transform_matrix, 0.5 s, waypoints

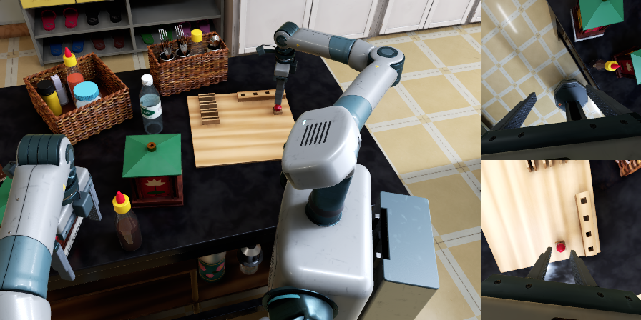R 184 -787 86, 0 0 -100, -4 -100 0, 47. L 514 95 378, 0 0 -100, 0 -100 0, 128. Base. Camera 152 528 1188, 8 -66 -75, -99 -17 4
right matrix: 0.999 -0.040 -0.003 0.184 -0.040 -0.999 -0.002 -0.787 -0.003 0.003 -1.000 0.086; gripper: 0.047
left matrix: 1.000 0.002 -0.002 0.514 0.002 -1.000 0.001 0.095 -0.002 -0.001 -1.000 0.378; gripper: 0.128
base: 0.000 0.000 0.000

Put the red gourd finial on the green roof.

right matrix: 0.999 -0.040 -0.004 0.183 -0.040 -0.999 -0.002 -0.787 -0.004 0.003 -1.000 0.037
left matrix: 1.000 0.002 -0.001 0.514 0.002 -1.000 0.000 0.095 -0.001 0.000 -1.000 0.378
